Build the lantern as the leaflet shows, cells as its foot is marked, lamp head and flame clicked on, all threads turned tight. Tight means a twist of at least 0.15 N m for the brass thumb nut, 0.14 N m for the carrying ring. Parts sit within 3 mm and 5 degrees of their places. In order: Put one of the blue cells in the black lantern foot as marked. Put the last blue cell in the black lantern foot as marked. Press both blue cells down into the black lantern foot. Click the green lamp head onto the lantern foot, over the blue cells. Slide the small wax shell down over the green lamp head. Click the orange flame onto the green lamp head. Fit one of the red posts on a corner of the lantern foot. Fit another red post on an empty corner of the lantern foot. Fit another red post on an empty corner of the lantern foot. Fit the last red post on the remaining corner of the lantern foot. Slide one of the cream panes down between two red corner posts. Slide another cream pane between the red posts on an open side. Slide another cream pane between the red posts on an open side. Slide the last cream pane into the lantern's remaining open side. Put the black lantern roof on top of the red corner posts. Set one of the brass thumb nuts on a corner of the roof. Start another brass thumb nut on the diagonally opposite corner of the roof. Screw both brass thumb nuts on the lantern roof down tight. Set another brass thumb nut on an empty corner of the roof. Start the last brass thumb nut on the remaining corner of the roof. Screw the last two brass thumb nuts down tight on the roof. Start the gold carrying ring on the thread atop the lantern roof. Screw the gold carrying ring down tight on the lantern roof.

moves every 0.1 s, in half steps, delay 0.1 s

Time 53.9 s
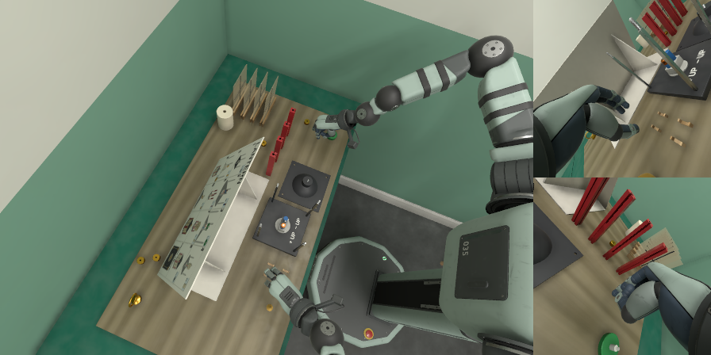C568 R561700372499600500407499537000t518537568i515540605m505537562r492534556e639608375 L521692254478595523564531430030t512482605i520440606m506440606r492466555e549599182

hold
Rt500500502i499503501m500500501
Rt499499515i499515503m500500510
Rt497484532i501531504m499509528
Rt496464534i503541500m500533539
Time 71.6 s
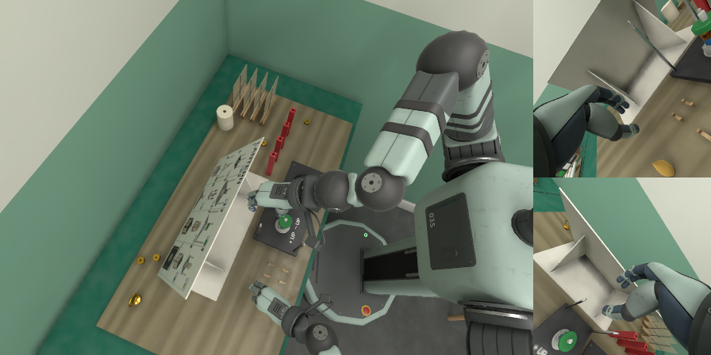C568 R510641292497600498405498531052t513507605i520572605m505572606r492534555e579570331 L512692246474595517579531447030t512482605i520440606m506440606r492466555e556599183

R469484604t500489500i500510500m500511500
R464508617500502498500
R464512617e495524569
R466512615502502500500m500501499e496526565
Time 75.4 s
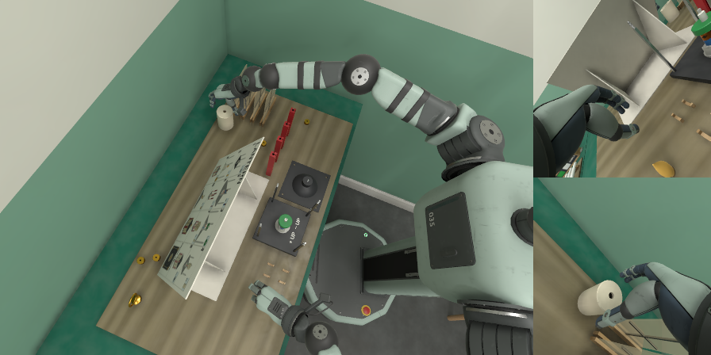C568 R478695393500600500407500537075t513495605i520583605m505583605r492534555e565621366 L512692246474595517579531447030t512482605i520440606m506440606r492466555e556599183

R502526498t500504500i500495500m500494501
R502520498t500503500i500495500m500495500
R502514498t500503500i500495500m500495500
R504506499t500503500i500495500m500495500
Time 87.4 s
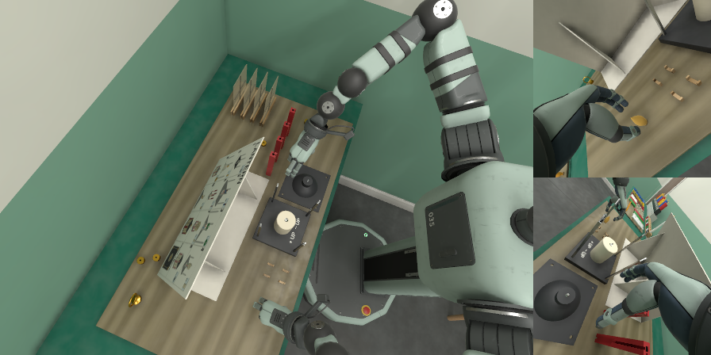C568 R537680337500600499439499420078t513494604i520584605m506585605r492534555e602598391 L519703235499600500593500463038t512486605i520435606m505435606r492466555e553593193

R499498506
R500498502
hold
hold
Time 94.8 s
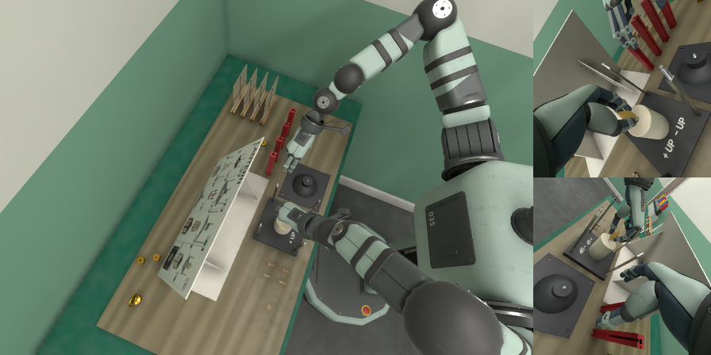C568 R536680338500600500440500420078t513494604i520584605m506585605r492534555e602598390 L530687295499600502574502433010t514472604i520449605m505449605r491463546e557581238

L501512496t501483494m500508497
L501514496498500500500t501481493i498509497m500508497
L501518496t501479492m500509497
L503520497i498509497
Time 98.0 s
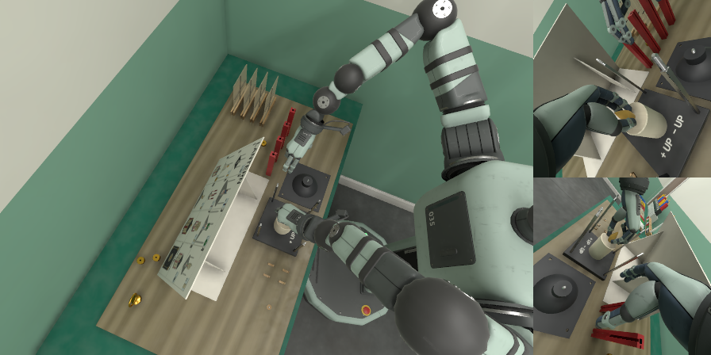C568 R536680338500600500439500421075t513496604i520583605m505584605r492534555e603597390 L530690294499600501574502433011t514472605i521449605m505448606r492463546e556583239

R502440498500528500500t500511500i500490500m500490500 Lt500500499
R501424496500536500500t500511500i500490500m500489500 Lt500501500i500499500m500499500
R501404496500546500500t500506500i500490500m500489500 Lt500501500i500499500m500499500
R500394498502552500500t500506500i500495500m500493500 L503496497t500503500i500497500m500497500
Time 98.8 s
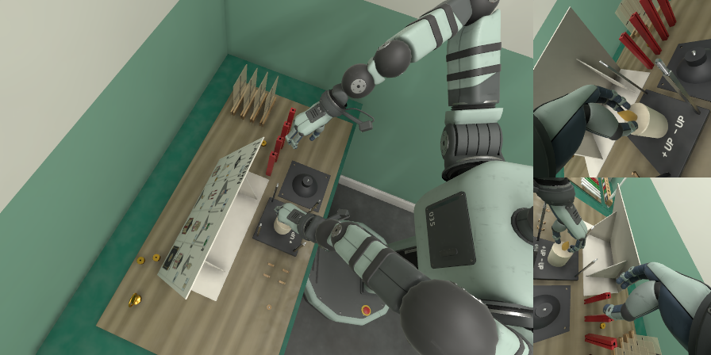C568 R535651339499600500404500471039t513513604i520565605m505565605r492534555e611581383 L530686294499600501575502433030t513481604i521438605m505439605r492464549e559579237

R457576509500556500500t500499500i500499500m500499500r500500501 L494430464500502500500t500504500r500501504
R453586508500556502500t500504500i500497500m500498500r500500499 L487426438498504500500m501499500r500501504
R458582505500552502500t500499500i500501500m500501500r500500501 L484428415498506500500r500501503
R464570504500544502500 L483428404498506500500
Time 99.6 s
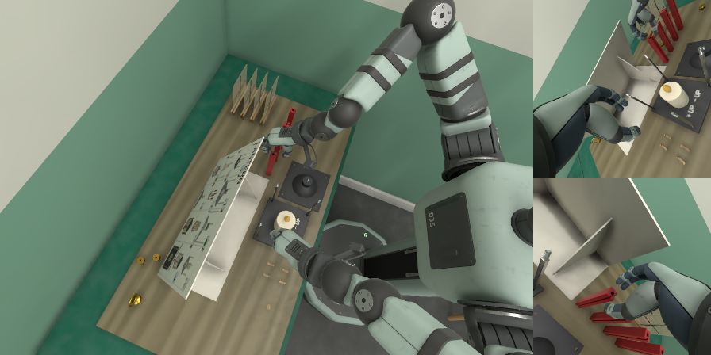C568 R519678342499600500406499534037t513514604i520564605m505564605r492534556e581584366 L524657265499600500570500429039t513486604i520434605m506434605r492466555e577565201

L489456438498504500500
R502500500 L492466453
L494478470
L497486485500500500500
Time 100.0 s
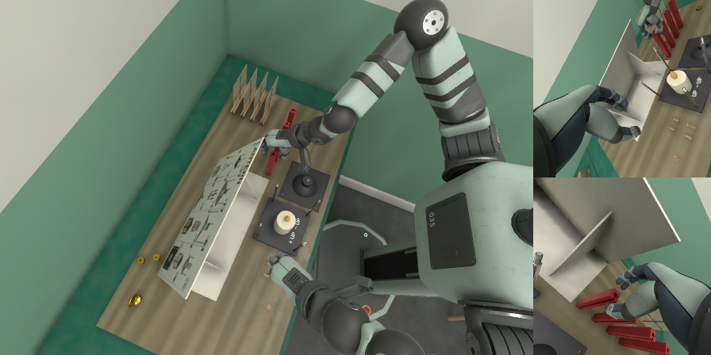C568 R519679342499600500407499537037t513514604i520564605m505564605r492534556e580585365 L521648253499600499569500427039t513486604i520434605m506434605r492466555e583565192

L499494494e498506491
hold
hold
hold
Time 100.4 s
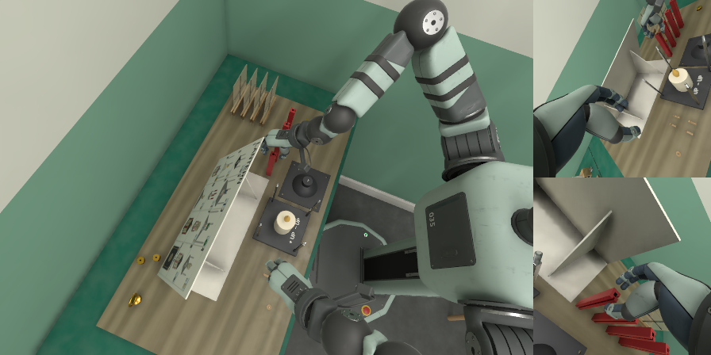C568 R519679343500600500407500537037t513514604i520564605m505564605r492534556e580585365 L521647252499600499569500427039t513486604i520434605m506434605r492466555e583565191

hold
hold
R502512500t500502500i500498500m500499500
R502524500t500505500i500495500m500495500
R502532500
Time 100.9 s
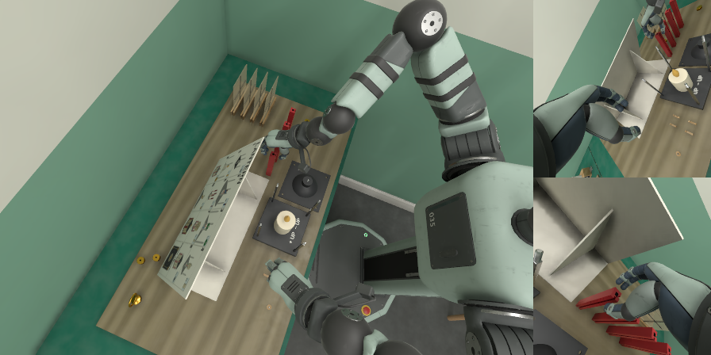C568 R519681343500600500407500537034t513516604i520562605m505563605r492534556e579586365 L521647252499600499569500427039t513486604i520434605m506434605r492466555e583565191

R502530500t500504500i500495500m500495500
R502524500t500504500i500495500m500495500
R502516500t500504500i500495500m500495500
R502508500t500504500i500495500m500495500
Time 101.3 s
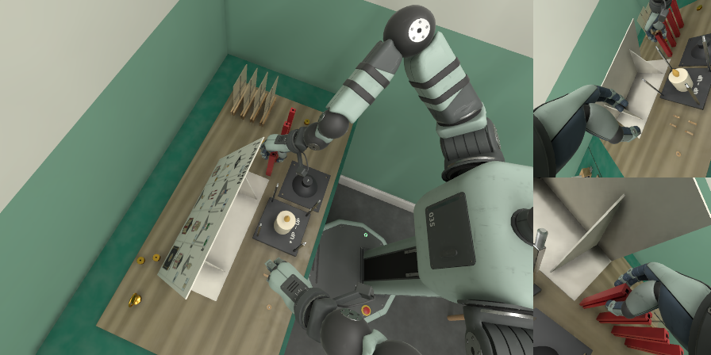C568 R518686343499600500407499537023t513521604i520556605m505556605r492534556e576589365 L521647252499600499569500427039t513486604i520434605m506434605r492466555e583565191

Rt500504500i500495500m500495500
Rt500504500i500494500m500495500
Rt500504500i500494500m500495500
Rt500502500i500499500m500499500
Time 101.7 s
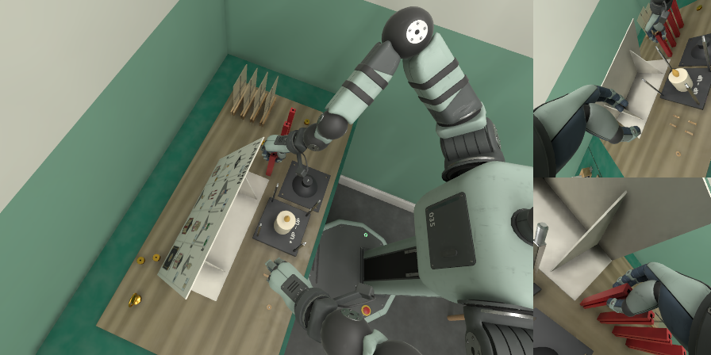C568 R519687343499600500407499537015t513523605i520551606m505551606r492534556e576589365 L521647252499600499569500427039t513486604i520434605m506434605r492466555e583565191

Rt500507498i500498499m500499499r500500499
Rt501512497i499496498m500497498r500500497
Rt501512496i499495498m500496498
Rt501512497i499493498m500493498
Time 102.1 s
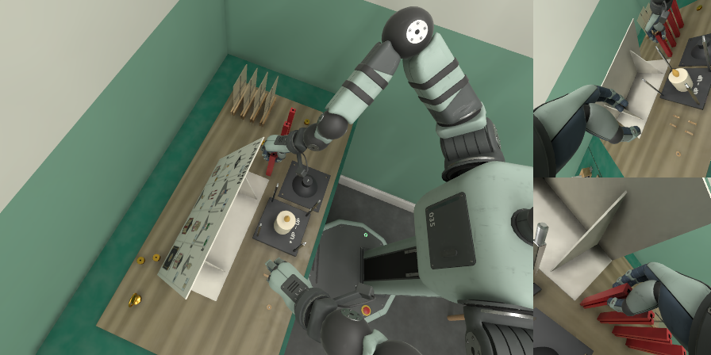C568 R519687343500600500407500537014t513525604i520551606m505552605r492534553e576589365 L521647252499600499569500427039t513486604i520434605m506434605r492466555e583565191

Rr500500498
R502496498r500500498
R502486498r500500498
R502470498
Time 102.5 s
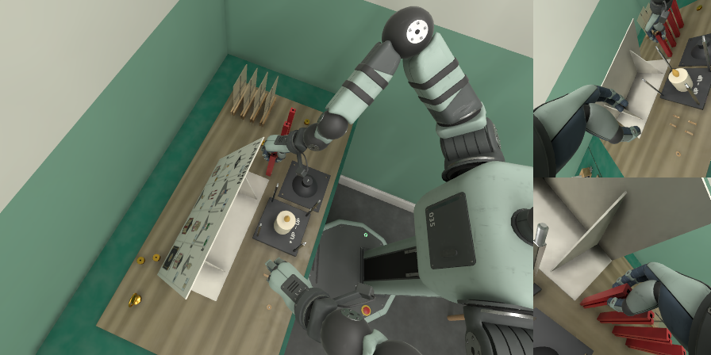C568 R519686343500600500407500537013t513525605i520550606m506551606r492534551e576589365 L521647252499600499569500427039t513486604i520434605m506434605r492466555e583565191

R504450499r500500498
R510432494e530468505
R528422477
R548418458r500501498
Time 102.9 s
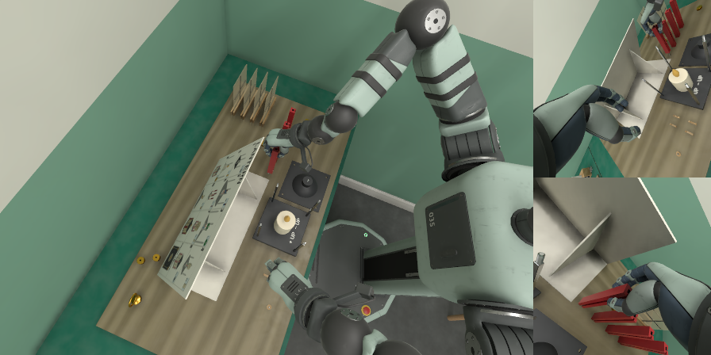C568 R521674341499600500407499537013t513525605i520550606m506551606r492534549e583582365 L521647252499600499569500427039t513486604i520434605m506434605r492466555e583565191

R564420441
R573424430
R577428429
R571430428t502513496r500501499
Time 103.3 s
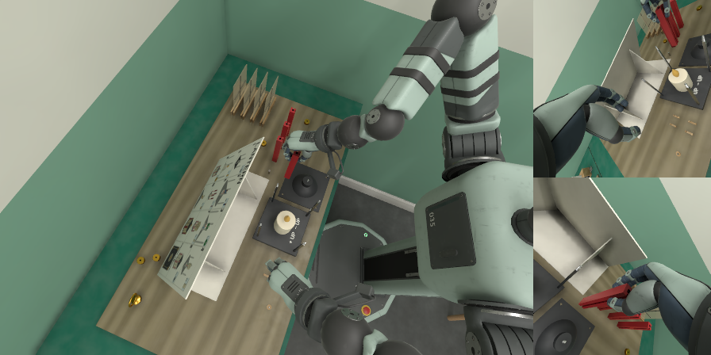C568 R535658327499600500407499537013t513525605i520550606m506551606r492535548e592568357 L521647252499600499569500427039t513486604i520434605m506434605r492466555e583565191

R547432420
R511436412
R464450412
R427464416
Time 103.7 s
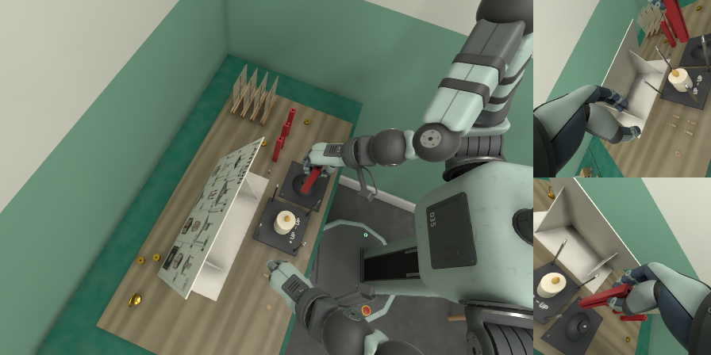C568 R538645310499600500407499537013t513525605i520551606m506551606r492536547e597560343 L521647252499600499569500427039t513486604i520434605m506434605r492466555e583565191

R407472422
R406472424
R417474432
R429476441500502502500
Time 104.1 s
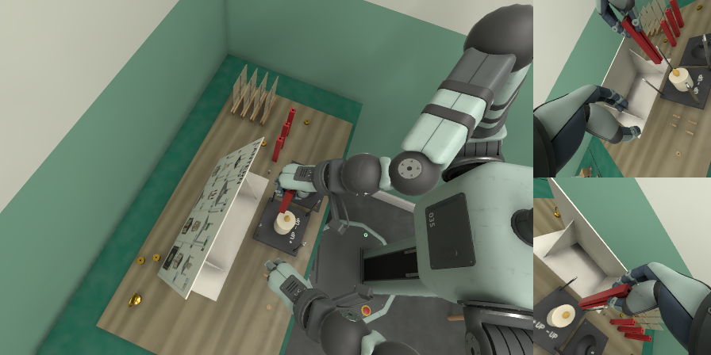C568 R518639294500600500407500537013t513525605i520551606m506551606r492536547e587564326 L520647252500600499569500427039t513486604i520434605m506434605r492466555e583565191

R446484455
R460494467
R479504485
R495510497
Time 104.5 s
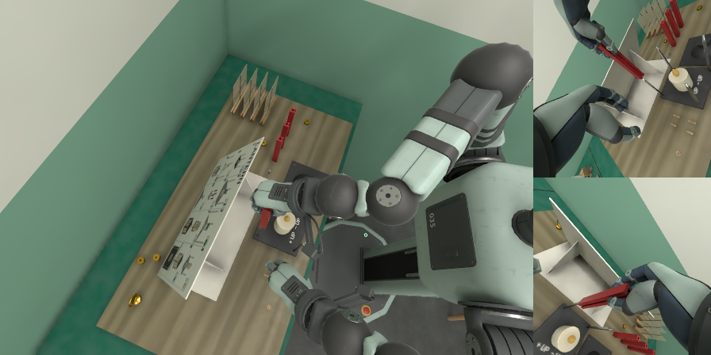C568 R509638287500600501408500538013t513525605i520551606m506551606r492536547e583568316 L521647252499600499569500427039t513486604i520434605m506434605r492466555e583565191

hold
hold
hold
hold
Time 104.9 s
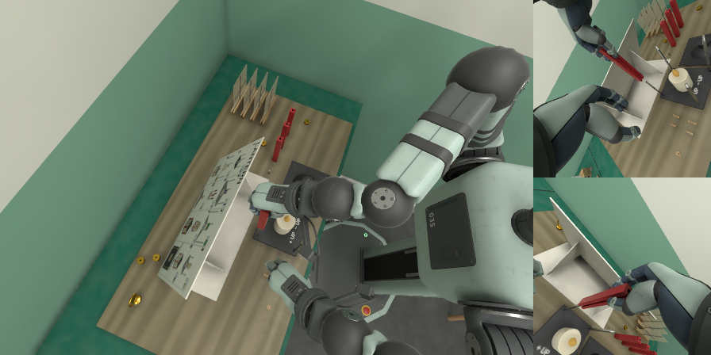C568 R509639287499600500407499538013t513525605i520551606m506551606r492536547e583568316 L521647252499600499569500427039t513486604i520434605m506434605r492466555e583565191

hold
hold
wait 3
R503498505
hold
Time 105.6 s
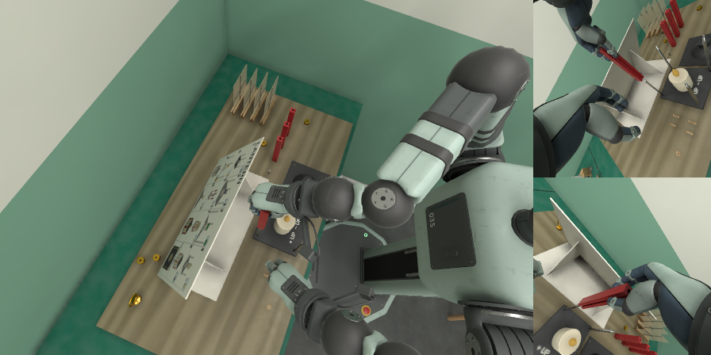C568 R509639287499600500407499538013t513525605i520551606m506551606r492536547e583568316 L521647252499600499569500427039t513486604i520434605m506434605r492466555e583565191

hold
hold
R503502503502498500500
R503506505504498501500
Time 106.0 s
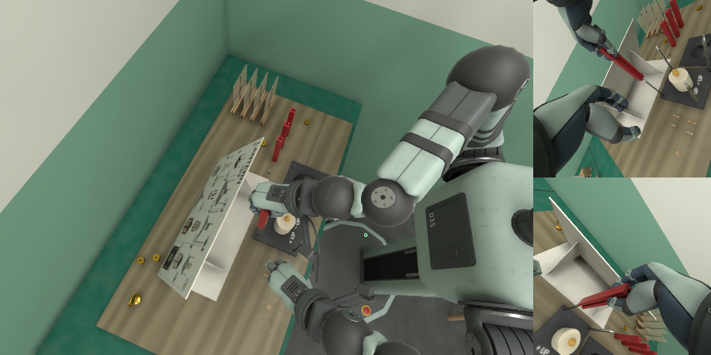C568 R509639287499600500407499538013t513525605i520551606m506551606r492536547e583568317 L521647252499600499569500427039t513486604i520434605m506434605r492466555e583565191

R501508504504498501500t501512497m499493497
R502506502
R502506502
R503506503
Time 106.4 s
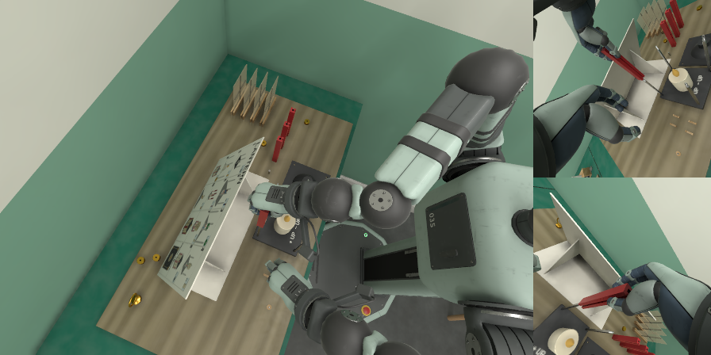C568 R509640288499600503407498537013t513525605i520551606m505550606r492536547e582568316 L521647252499600499569500427039t513486604i520434605m506434605r492466555e583565191

R503508503
R503508503
R502510502
R502510500
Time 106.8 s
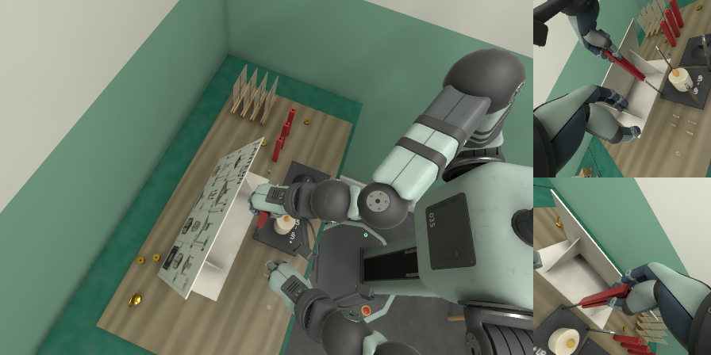C568 R509642288499600503407498537013t513525605i520551606m505550606r492536547e581569316 L521647252499600499569500427039t513486604i520434605m506434605r492466555e583565191

R504510501e489510502
R503510503
R503510503
R503510503
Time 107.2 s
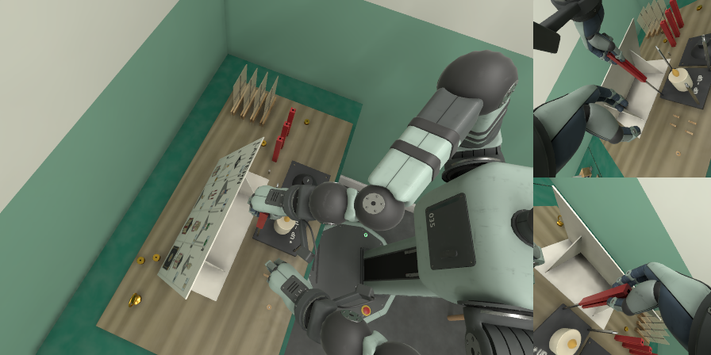C568 R509645288499600503407498537013t513525605i520551606m505550606r492536547e580570317 L521647252499600499569500427039t513486604i520434605m506434605r492466555e583565191

R502510500
R502506500
R502502502
R503500503
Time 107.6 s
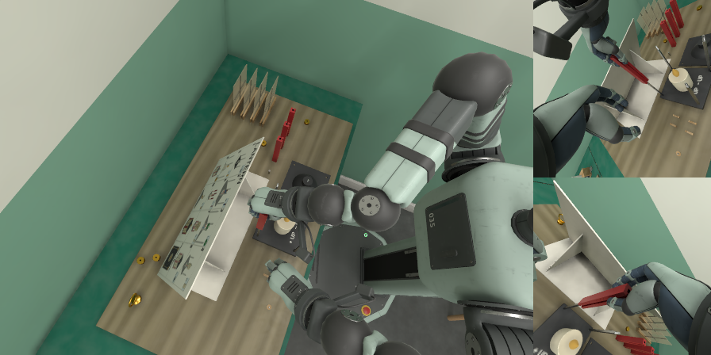C568 R509647288499600503407498537013t513525605i520551606m505550606r492536547e579571316 L521647252499600499569500427039t513486604i520434605m506434605r492466555e583565191

hold
hold
hold
R502514502
R502530502
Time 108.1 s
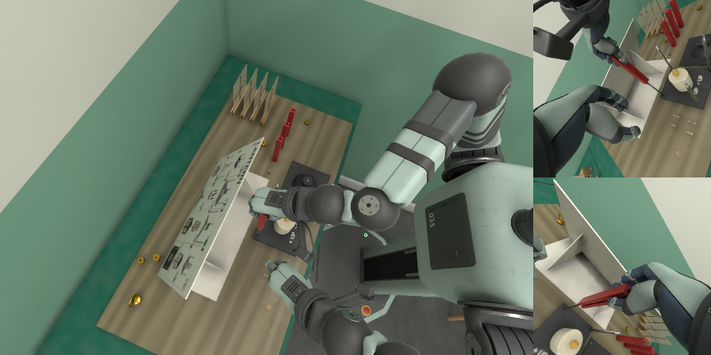C568 R509648288499600503407498537013t513525605i520551606m505550606r492536547e579571317 L521647252499600499569500427039t513486604i520434605m506434605r492466555e583565191

R502550500
R504564501
R503574503
R502576502
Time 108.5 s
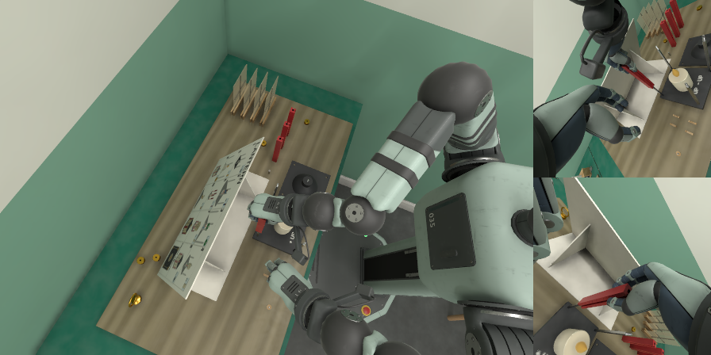C568 R509661288499600503407498537013t513525605i520551606m505550606r492536547e574576315 L521647252499600499569500427039t513486604i520434605m506434605r492466555e583565191

R502578502
R503578503
R503568503
R503554503
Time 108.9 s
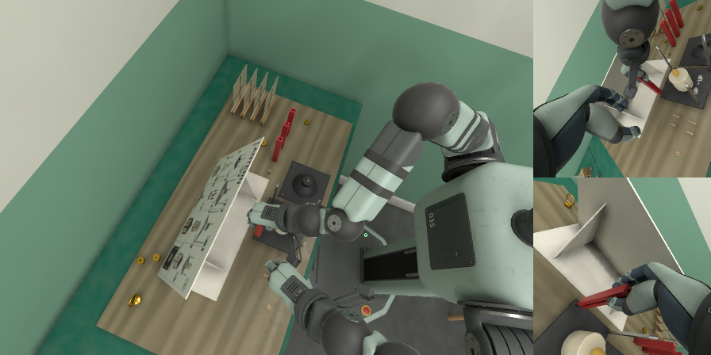C568 R509677288499600503407498537013t514525605i520551606m505550606r492536547e568585313 L521647252499600499569500427039t513486604i520434605m506434605r492466555e583565191

R503538503
R503522503
R503510503
hold
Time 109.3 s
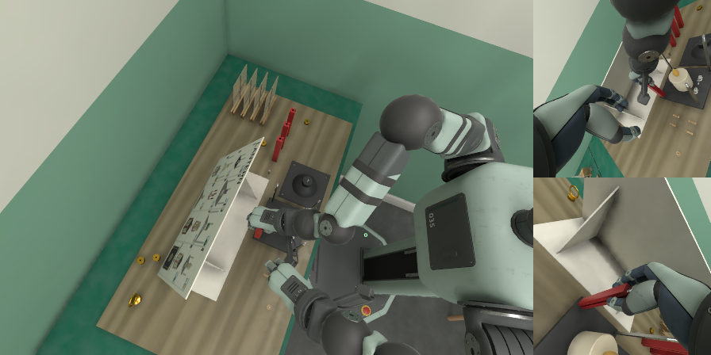C568 R509682288499600503407498537013t514525605i520551606m505550606r492536547e566588312 L521647252499600499569500427039t513486604i520434605m506434605r492466555e583565191

hold
Rt500509497i499495498m500495497
Rt500503499i500498499m500498499
Rt500499500i500501500m500501500
hold
Rt500499500i500501500m500501500
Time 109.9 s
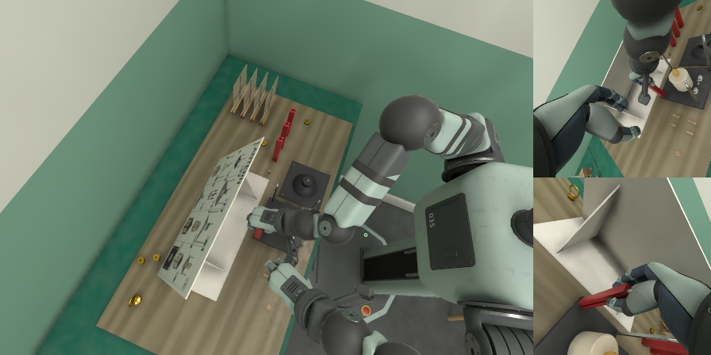C568 R509683288499600503407498537017t514523605i520552606m505552606r492536547e566588312 L521647252499600499569500427039t513486604i520434605m506434605r492466555e583565191

Ri500501500m500501500
Rt500497500i500503500m500503500
Rt500494500i500507500m500507500r500499502
Rt499492500i500510500m500510500r500499504
R502498500t499493500i500509500m500510500r500500505
Rt499497500m500506500r500499505
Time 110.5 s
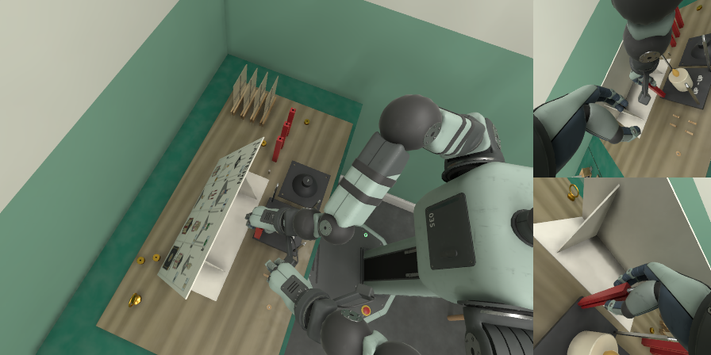C568 R509683288499600503407498537031t513516605i520560606m505560606r492535550e566588312 L521647252499600499569500427039t513486604i520434605m506434605r492466555e583565191

Rr500499504
Rr500499503
hold
Rr500500501
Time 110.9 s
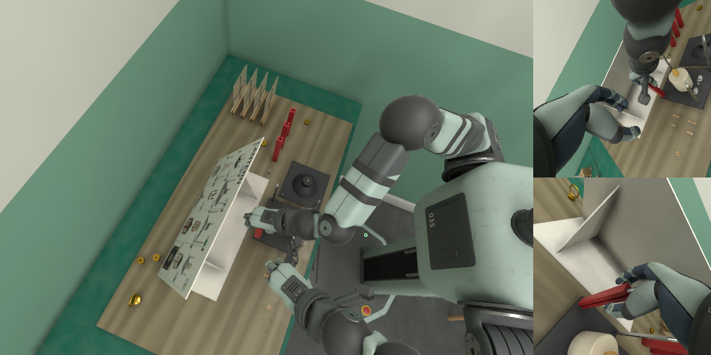C568 R509682288499600503407498537037t513515605i520564606m505564606r492534555e566588312 L521647252499600499569500427039t513486604i520434605m506434605r492466555e583565191

hold
R502496502
R502486502
R502470502
R504450501
R507434506500498500500
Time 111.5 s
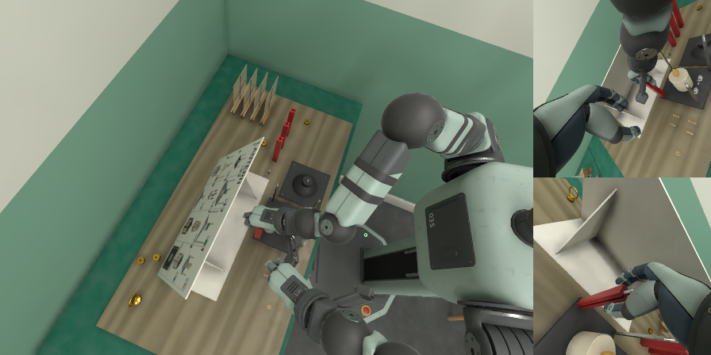C568 R508679288499600503407498537037t513515605i520564606m505564606r492534555e568585312 L521647252500600499569500427039t513486604i520434605m506434605r492466555e583565191

R518424522500488500500
R533424544500474500500e537440580
R551450573500458498500
R565480594498446498500
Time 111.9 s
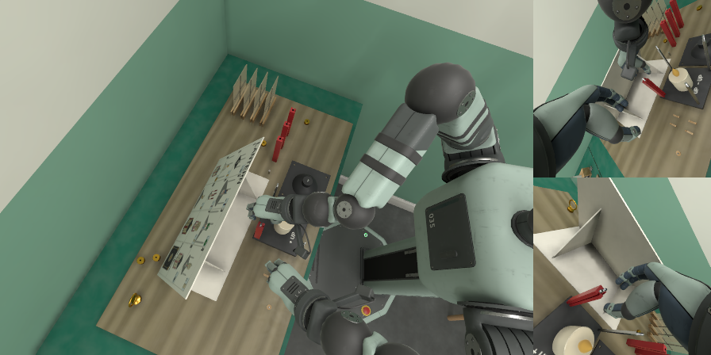C568 R513664293498600503403498525037t513515605i520564606m505564606r492534555e576573328 L521647251499600499569500427039t513486604i520434605m506434605r492466555e583565191

R571498604498442498500
R571502602498442500500
R562504598498442498500
R550502597500440498500e585558662
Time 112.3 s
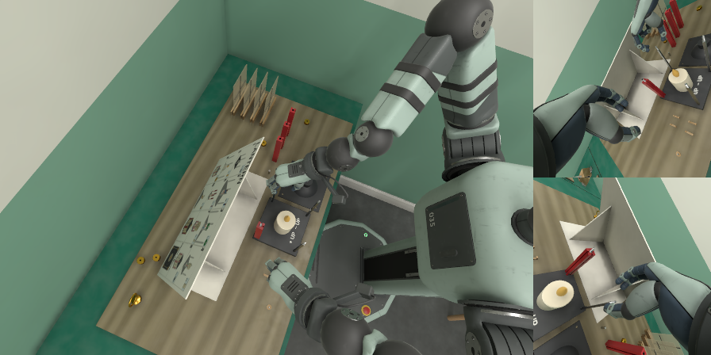C568 R527664314499600501401499483037t513515605i520564606m505564606r492534555e590573362 L521647252500600499569500427039t513486604i520434605m506434605r492466555e583565191

R523502597500440500500
R499504598498440500500
R480504600500440498500
R474502599500440498500
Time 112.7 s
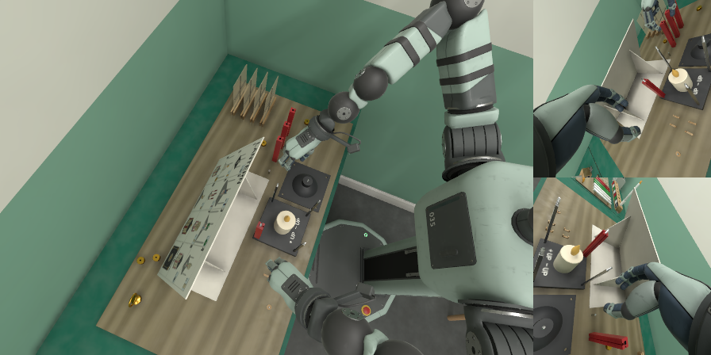C568 R531665334499600499417499444037t513515605i520564606m505564606r492534555e603587385 L521647252499600499569500427039t513486604i520434605m506434605r492466555e583565191

R472500596500440500500
R476504591500440500500
R483526566500446500500
R492548537500454500500
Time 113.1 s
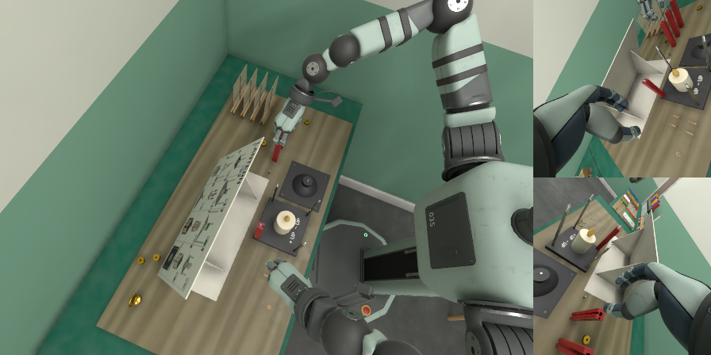C568 R525666354500600499448499415037t513515605i520564606m505564606r492534555e599591385 L521647252499600499569500427039t513486604i520434605m506434605r492466555e583565191

R497558514500470500500
R500552502502486500500
R503536497
R503518497500500500500
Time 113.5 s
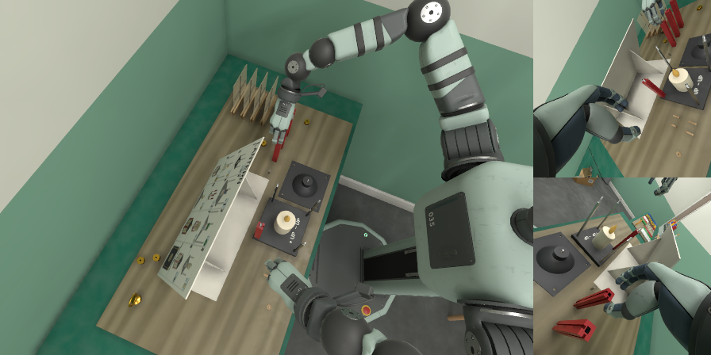C568 R524677357500600499464499407037t513515605i520564606m505564606r492534555e593595384 L521647252499600499569500427039t513486604i520434605m506434605r492466555e583565191

R503506497
hold
hold
hold
hold
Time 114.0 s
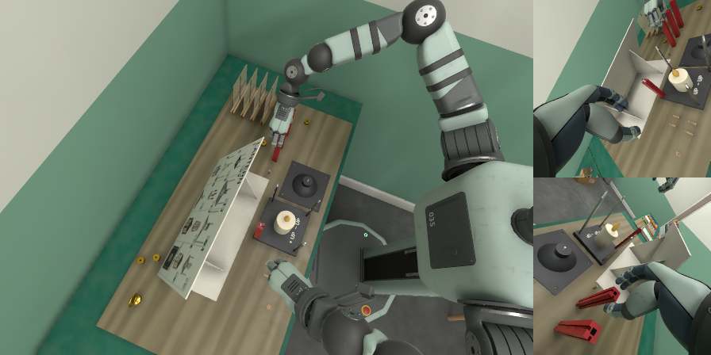C568 R524679357500600499464499407037t513515605i520564606m505564606r492534555e592596384 L521647252499600499569500427039t513486604i520434605m506434605r492466555e583565191

hold
hold
R503498497
hold
R501498496
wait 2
